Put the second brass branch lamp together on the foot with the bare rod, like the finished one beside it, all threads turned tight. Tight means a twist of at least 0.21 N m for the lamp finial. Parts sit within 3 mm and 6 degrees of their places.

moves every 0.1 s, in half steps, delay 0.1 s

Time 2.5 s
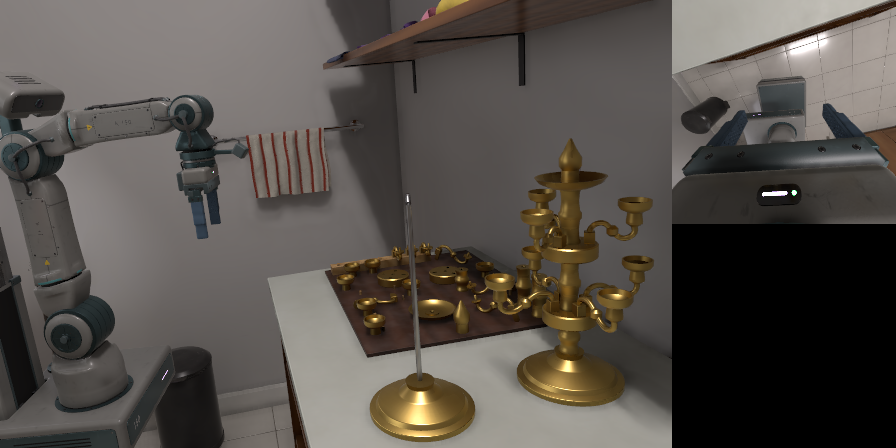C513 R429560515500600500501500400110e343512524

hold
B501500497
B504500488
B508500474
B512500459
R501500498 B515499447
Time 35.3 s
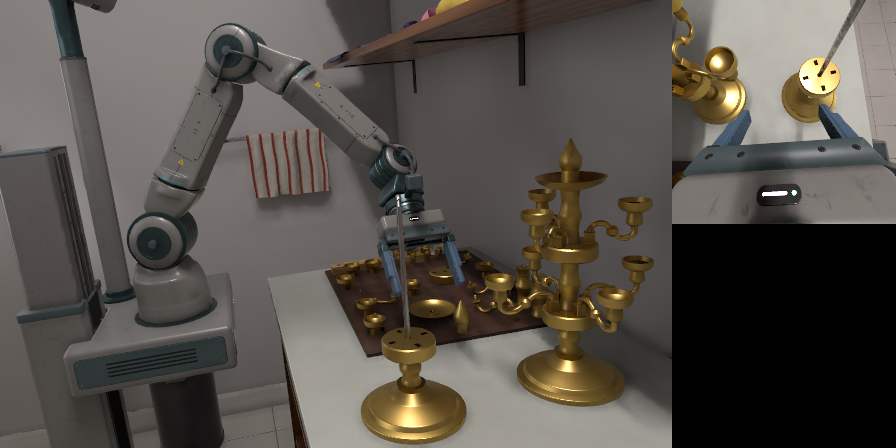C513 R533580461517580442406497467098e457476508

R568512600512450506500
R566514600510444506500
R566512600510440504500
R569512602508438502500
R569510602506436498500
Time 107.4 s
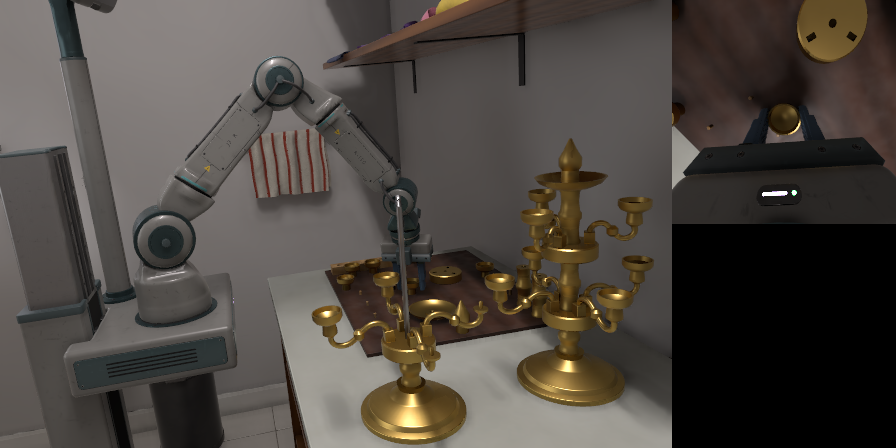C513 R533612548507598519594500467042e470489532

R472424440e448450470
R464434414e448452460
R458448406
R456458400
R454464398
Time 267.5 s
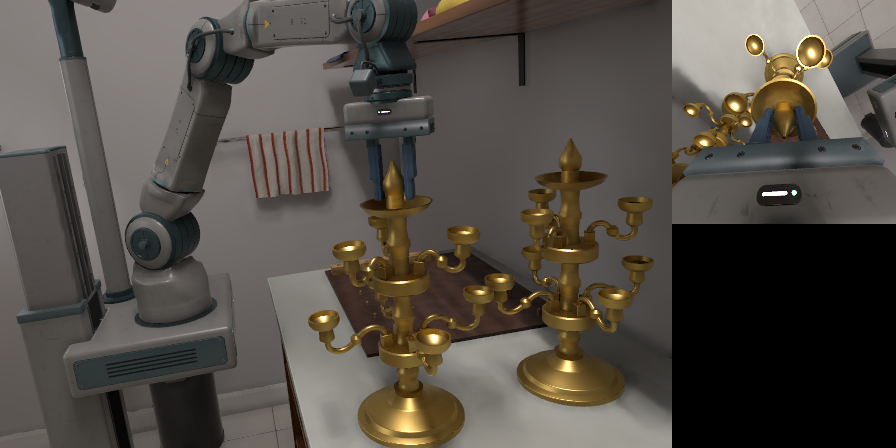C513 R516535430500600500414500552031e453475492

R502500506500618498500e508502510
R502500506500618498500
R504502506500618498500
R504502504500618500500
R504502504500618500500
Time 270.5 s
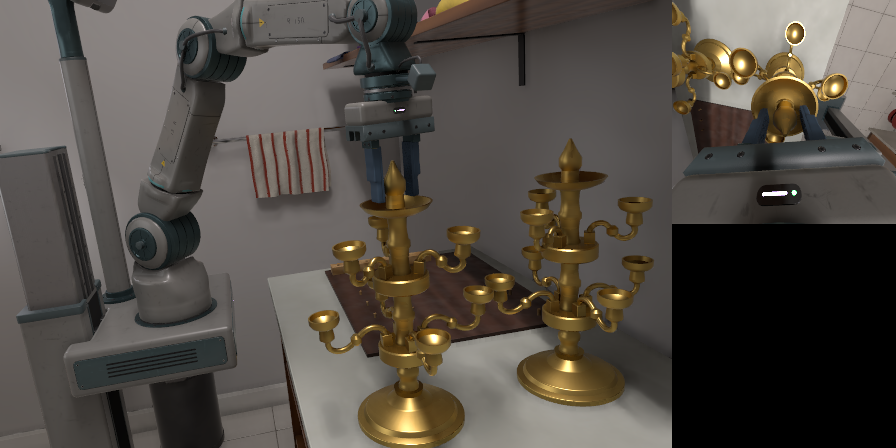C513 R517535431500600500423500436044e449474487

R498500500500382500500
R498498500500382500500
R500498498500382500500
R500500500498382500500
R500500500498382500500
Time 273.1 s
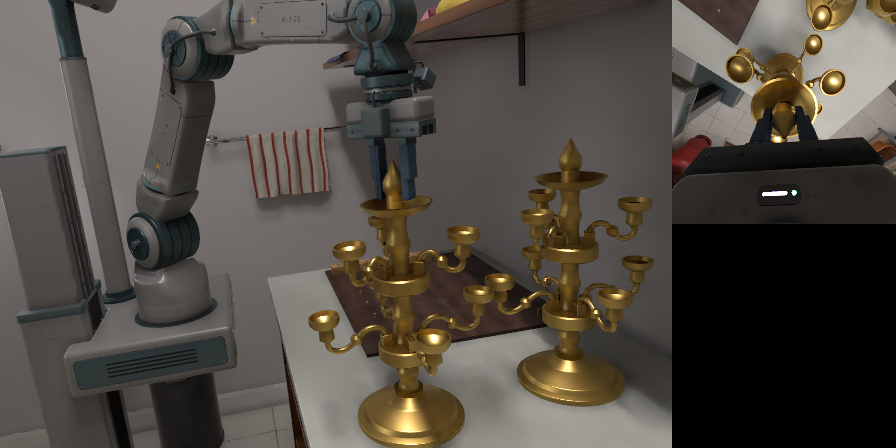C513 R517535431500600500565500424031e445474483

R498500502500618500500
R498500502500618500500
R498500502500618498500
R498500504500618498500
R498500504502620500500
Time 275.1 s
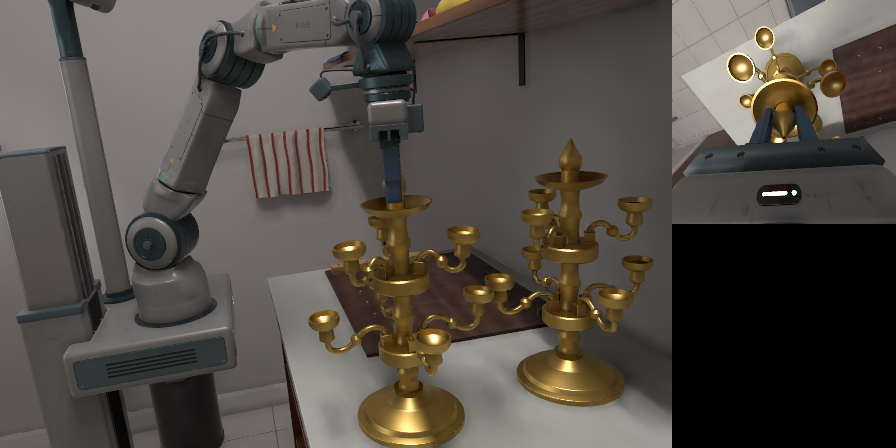C513 R516535430500600500521500598031e457477496

R504500504500548500500
R504500504500514500500
Re496496496
hold
hold
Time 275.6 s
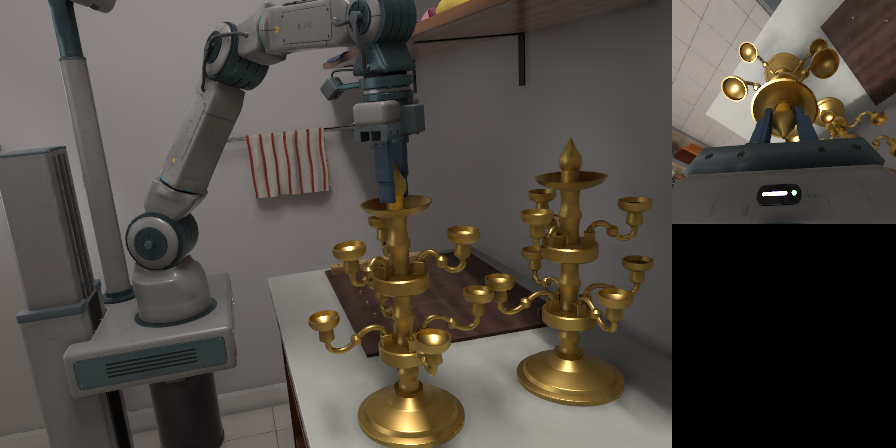C513 R516535430500600500551500586031e458477497

hold
R504500504500498500513
hold
hold
hold
R500500500500472500500
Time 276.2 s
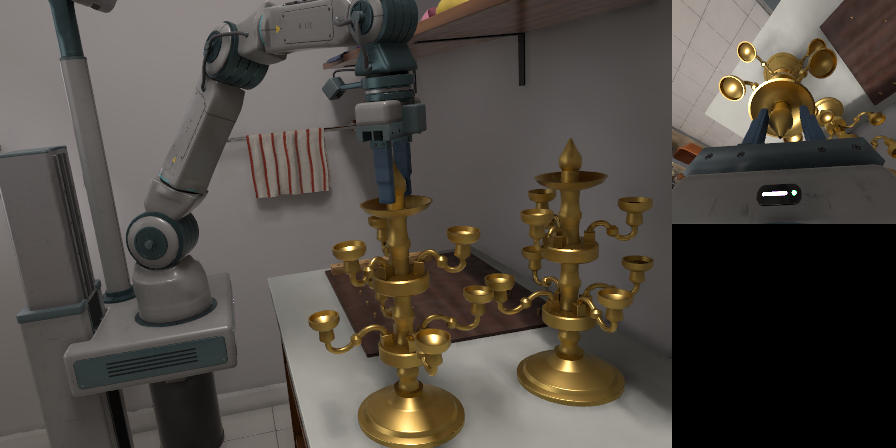C513 R516535431500600500551500586044e458477497

R500500500500426500500
R500500500500392500500
R498500498500378500500
R500500500500376500500
R500500500500376500500
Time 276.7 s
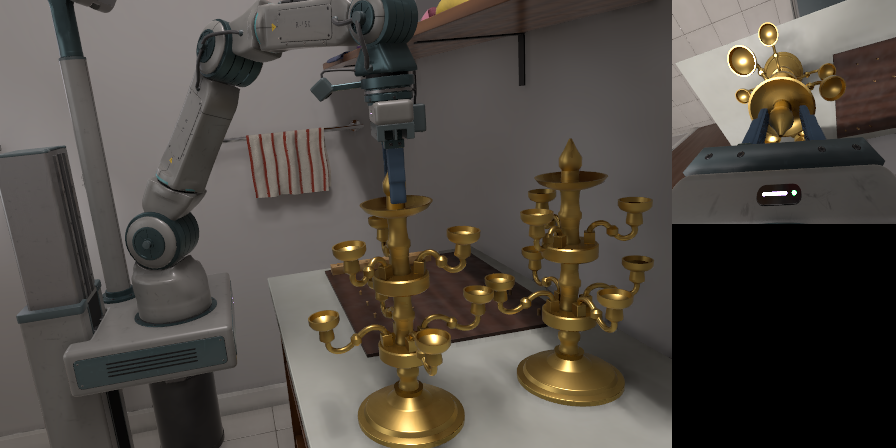C513 R516536431500600500489500599044e455476494

R500500500500376500500
R500500498500376500500
R500500498500374500500
R498500500500374500500
R498500500498376500500
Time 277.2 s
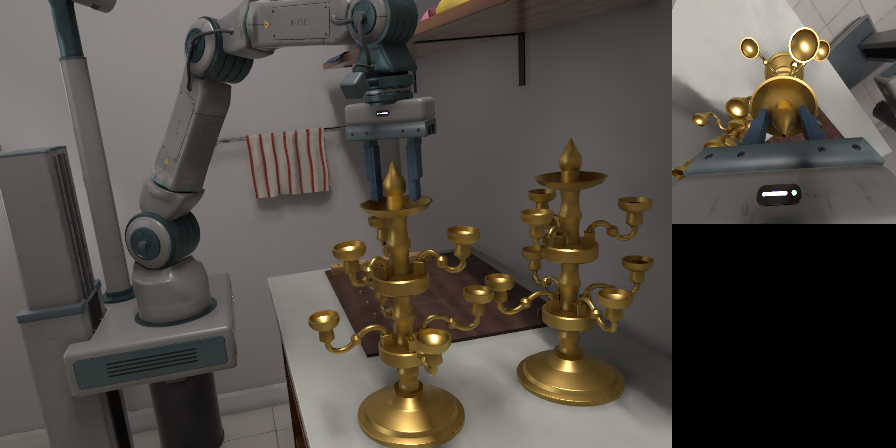C513 R516536431500600500403500525044e451475490

R500500500498376500500
R500500500500376500500
R500500500500376500500
R500500500500376500500
R500500500498376500500
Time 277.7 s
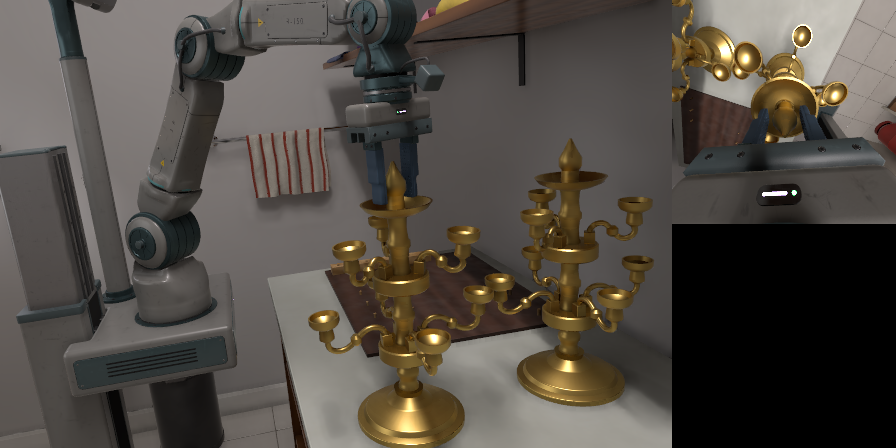C513 R516536431501600500433501425044e448474486

R500500500498376502500
R500500500500376502500
R500498500500374500500
R500500500500374500500
R498500500500376500500
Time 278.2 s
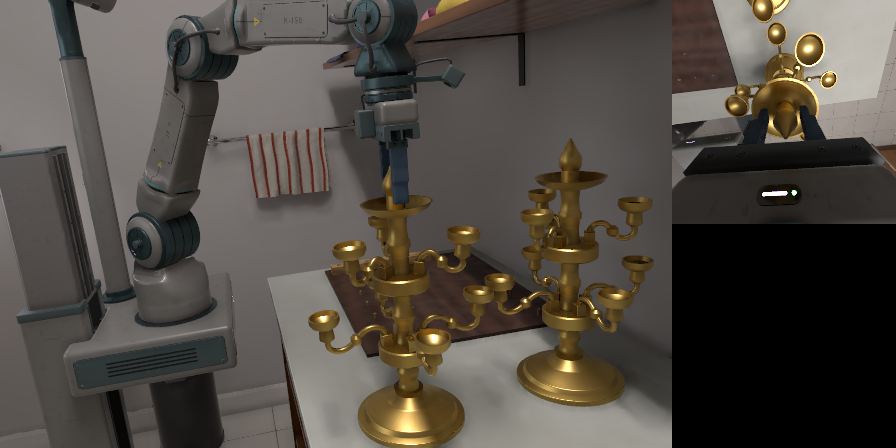C513 R517536431500600500536500407044e446474483

R500500500500376500500
R500500500498376500500
R500500500498376500500
R500500500500376500500
R500500500500376500500
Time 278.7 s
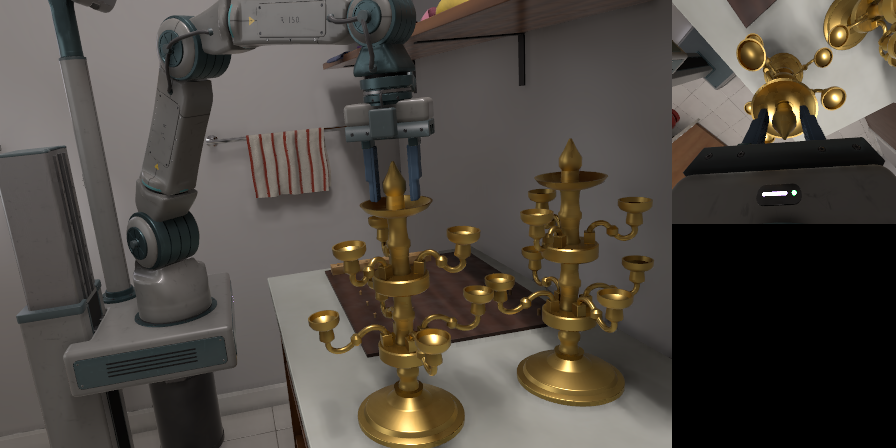C513 R516536431500600500598500478044e444474481

R500500500500402500500
R498498502500448500500
R500500500500484500500
hold
hold
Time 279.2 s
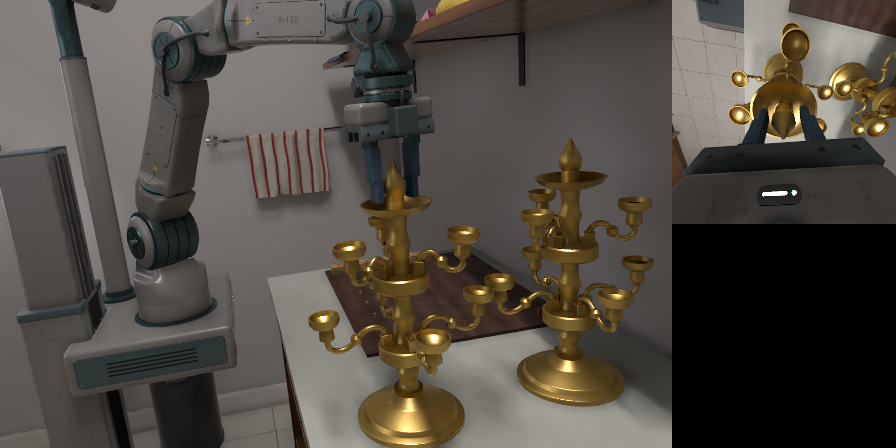C513 R516536431500600500590500543044e442474478

R500500500500500500460
R500500500500500500460
R500500500500500500469
hold
R500500500500526500500
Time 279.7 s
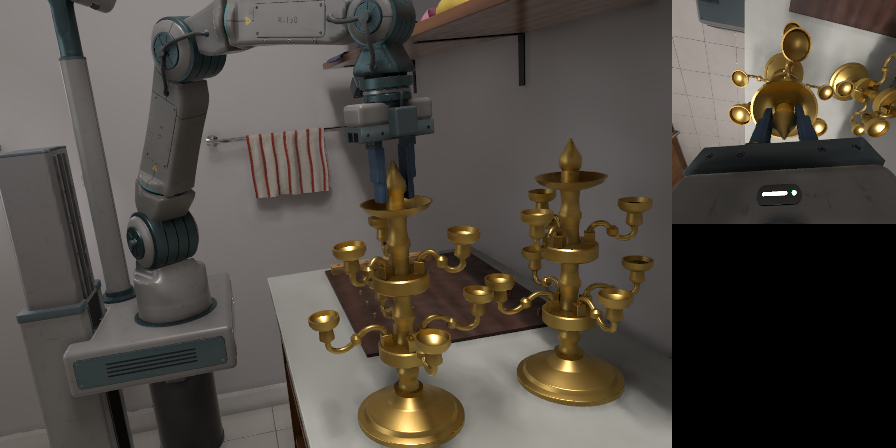C513 R516536431500600500590500544031e442474478

R500500500500570500500
R500500500500604500500
R500500500500616500500
R500500500500618500500
R500500500500618500500
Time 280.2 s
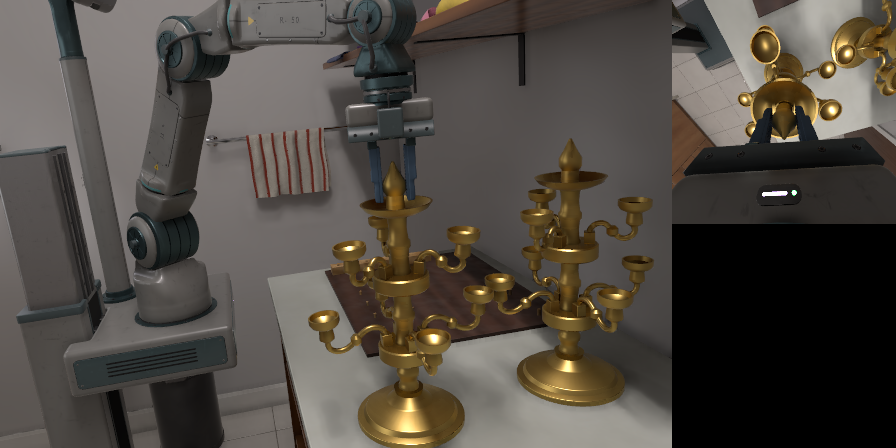C513 R516536431500600500596500474031e444474481

R498500500500618500500
R498500500500618498500
R498500502500618498500
R498500502500618500500
R498500502500620500500
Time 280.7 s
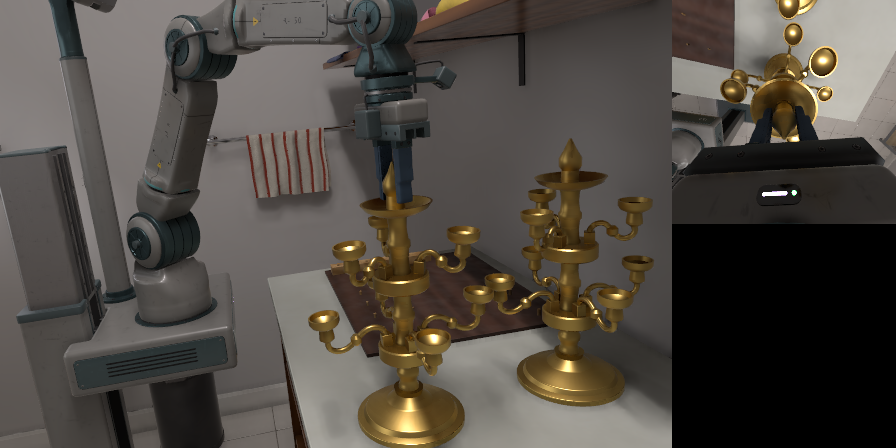C513 R517536431500600500526500404031e447474484

R498500502500620500500
R498500504500618500500
R498500504500618500500
R498500504500618498500
R498500504500618498500
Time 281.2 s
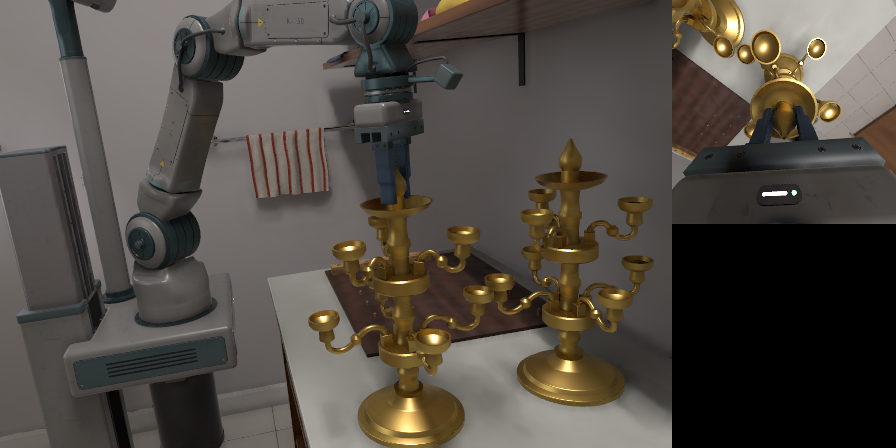C513 R516536430500600500430500429031e449474487

R498500504502618498500
R498500506502618498500
R500500506502618498500
R500500506502618498500
R500500506502618498500
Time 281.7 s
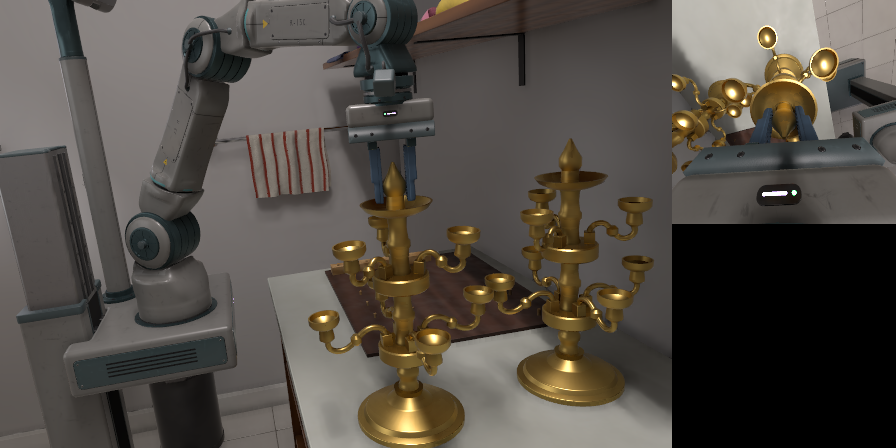C513 R516536430500600500403500524031e452475491

R500500506500618498500
R502500506500618498500
R502500506500618498500
R502500504500594498500
R502500504500552500500
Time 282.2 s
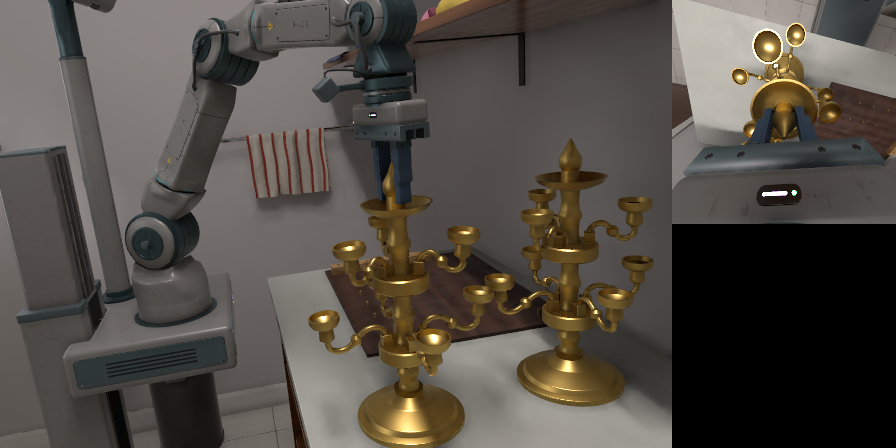C513 R516536430500600500461500592031e455476494

hold
hold
hold
R498500504500502500540
R498500504500502500540
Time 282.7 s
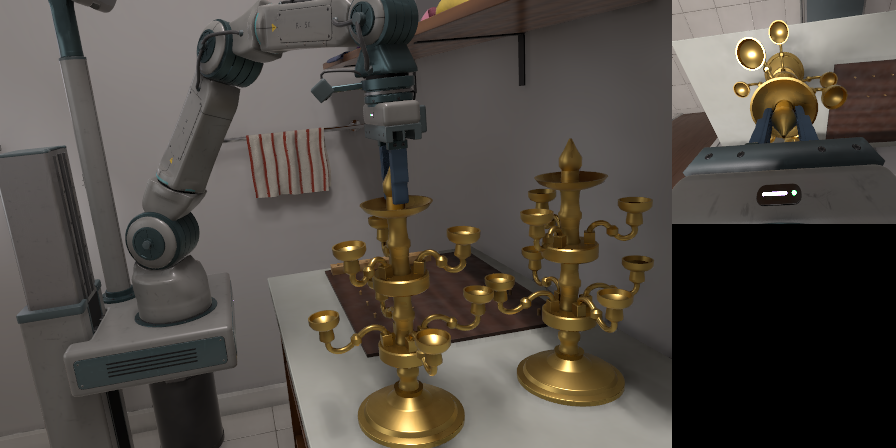C513 R516536430500600500482500598031e456476495

R498500504500500500540
R500500500500500500520
hold
hold
R500484500
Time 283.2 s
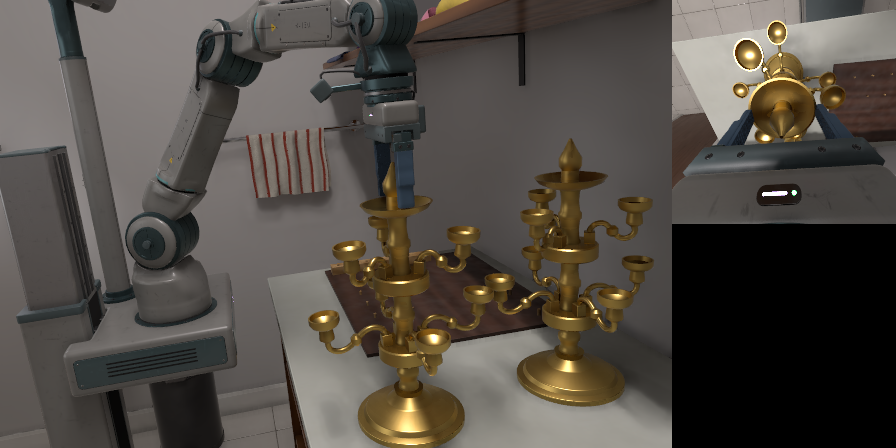C513 R516536431500600500483500599090e456476495

R500456500
R496428506498488498500
R488410516494468498500
R482416530492452496500
R476440540490440496500
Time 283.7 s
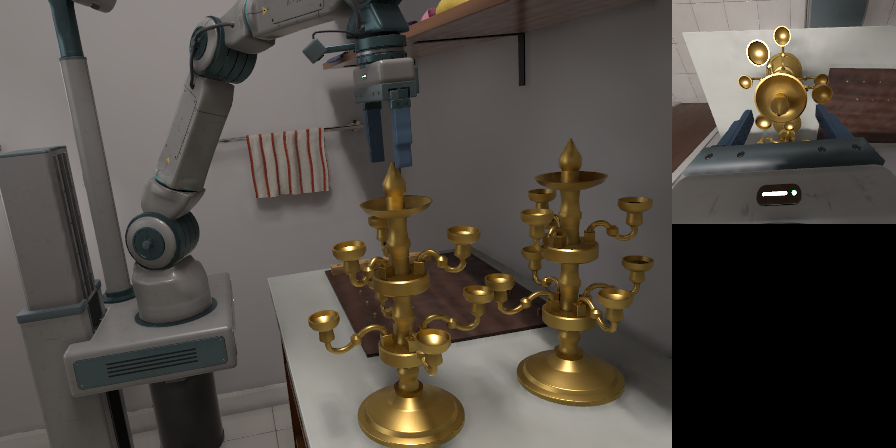C513 R514519434502600497465504594090e450473496

R476464542488436498500
R476478538486434500500
R480486536486434500500
R480492534486434502500
R480494532486434502500
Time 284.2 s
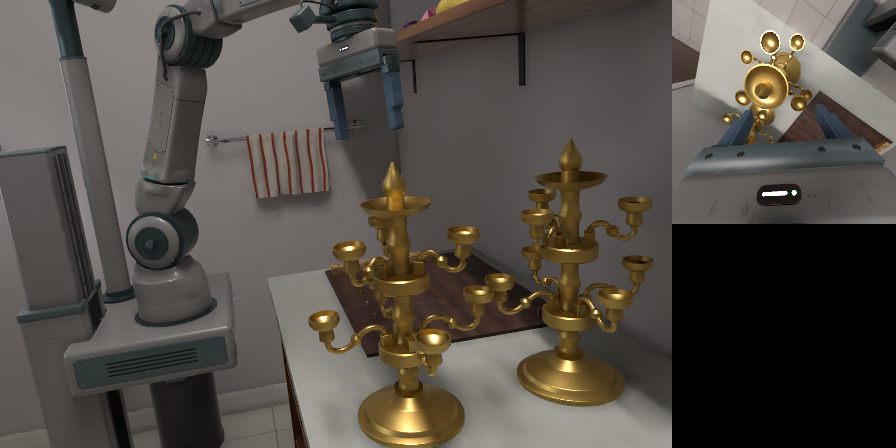C513 R509513443507599489423512563090e437467501

R480494532484436504500
R480496532484436506500
R480496534482436506500
R480498536482436508500
R478496538482436508500
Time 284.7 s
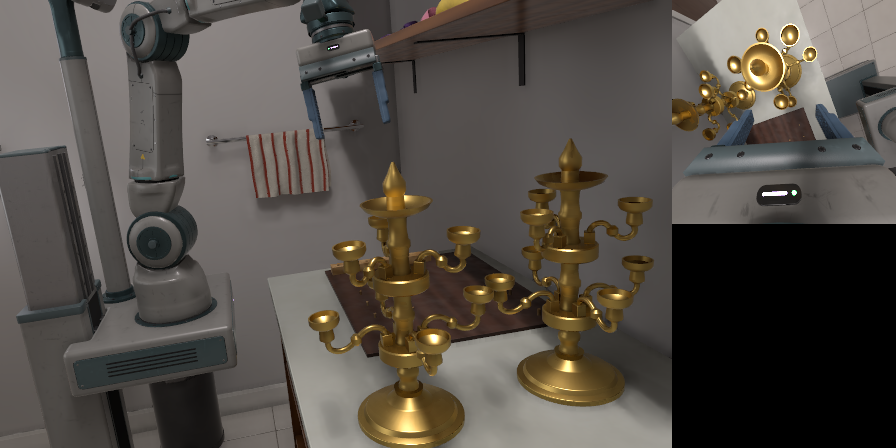C513 R504512451512597480401514508090e422463504

R472496546482438510500
R466496556480438510500
R462496564482446510500
R462496564486458508500
R472496548492476506500
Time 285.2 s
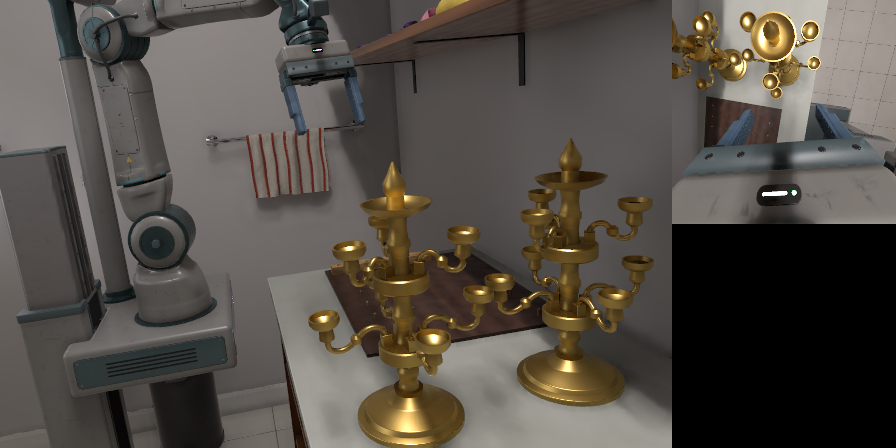C513 R496511465517594471410503456090e403462505

R486498524
R498500506500498502500
hold
hold
hold
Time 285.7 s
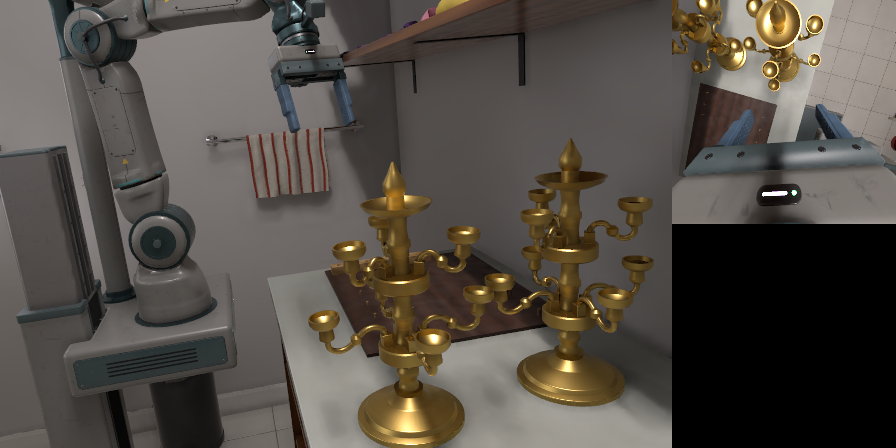C513 R493511469517594470414500449090e397463505

hold
hold
hold
hold
hold
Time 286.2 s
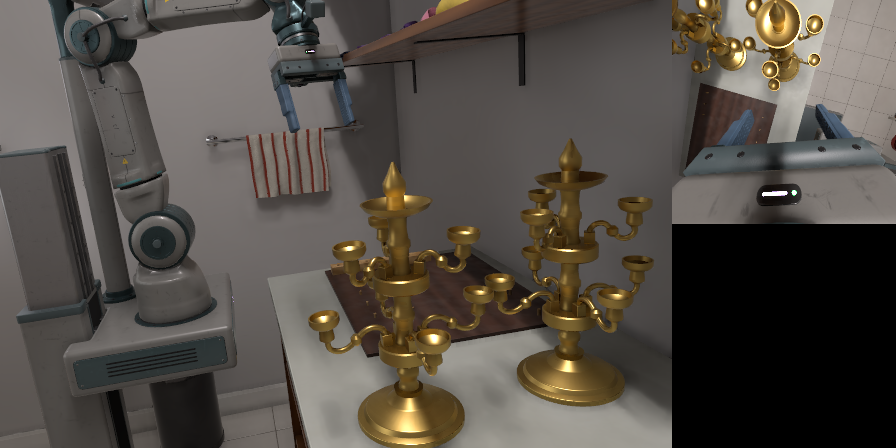C513 R493511469517594471414500449090e397463505

hold
hold
hold
hold
hold
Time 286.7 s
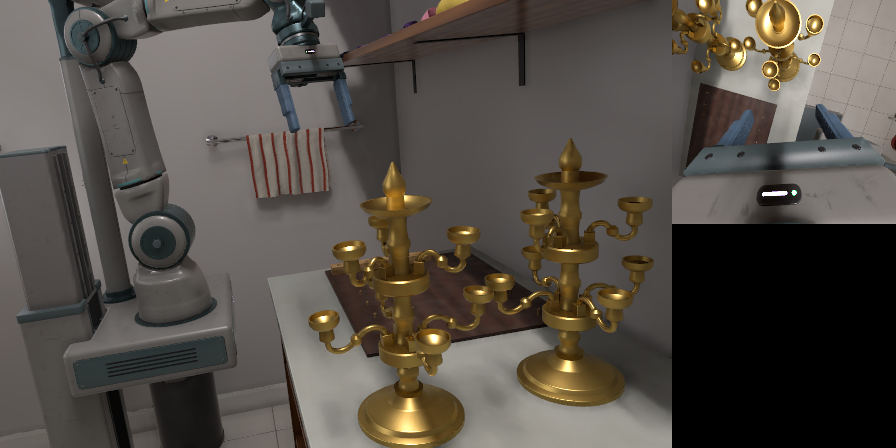C513 R493511469517594471414500449090e397463505

done
